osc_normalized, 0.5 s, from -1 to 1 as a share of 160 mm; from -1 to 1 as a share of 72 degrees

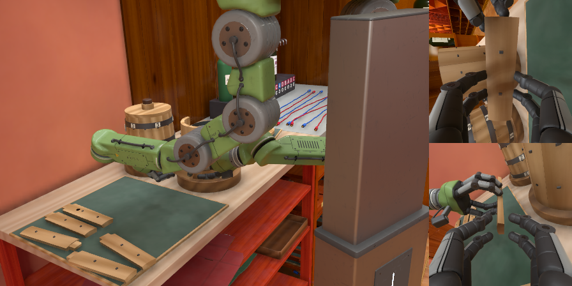R 406 147 137, 84 37 -40, 14 -85 -50, 26, tips 18 -21 147, 18 22 146, -18 22 146, -18 -22 146. L 511 177 128, 14 -85 -50, -6 50 -86, 39, tips 18 27 146, 18 -28 146, -18 -28 146, -18 28 146. Base. Camera -606 755 643, 78 -53 -34, -57 -82 -5

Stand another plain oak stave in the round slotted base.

[0.116, 0.054, -0.052, -0.001, 0.004, 0.003, 0.85, 0.000, 0.044, 0.000, 0.000, -0.035, 0.000, 0.000, -0.032, 0.000, 0.000, 0.030, 0.000, 0.000, 0.000, 0.000, 0.000, 0.000, 0.000, 0.61, 0.000, 0.000, 0.000, 0.000, 0.000, 0.000, 0.000, 0.000, 0.000, 0.000, 0.000, 0.000, 0.000, 0.000, 0.000]
